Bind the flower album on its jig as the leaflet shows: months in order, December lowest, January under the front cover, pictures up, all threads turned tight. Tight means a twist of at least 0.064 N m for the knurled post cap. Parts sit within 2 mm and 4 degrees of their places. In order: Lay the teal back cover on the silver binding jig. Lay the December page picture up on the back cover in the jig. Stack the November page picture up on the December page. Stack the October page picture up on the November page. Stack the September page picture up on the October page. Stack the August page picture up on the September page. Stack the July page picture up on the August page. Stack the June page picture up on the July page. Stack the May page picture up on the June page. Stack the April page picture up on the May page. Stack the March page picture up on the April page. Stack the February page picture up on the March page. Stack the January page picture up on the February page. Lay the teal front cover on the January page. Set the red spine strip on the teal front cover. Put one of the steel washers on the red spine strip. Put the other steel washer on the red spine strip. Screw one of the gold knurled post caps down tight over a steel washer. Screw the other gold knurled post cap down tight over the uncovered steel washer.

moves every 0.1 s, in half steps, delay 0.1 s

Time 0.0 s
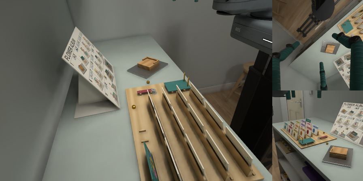C536 R564535475500600500516500401128e571447417

hold
R500504500
R500516500e500516500
R500530500e500532500
R500542500e500542500
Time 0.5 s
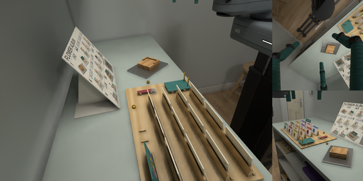C536 R564538475500600500516500401128e571448417

R500550500e500544502
R500554500e500544502
R500548500e500546500
R500546500e500546498
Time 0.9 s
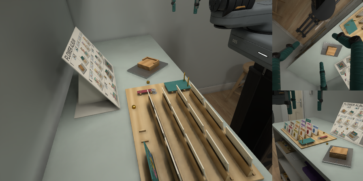C536 R564550475500600500516500401128e571460417

R500542500e500542500
R500538500e500540500
R500540500e500540498
R500538500e500538500
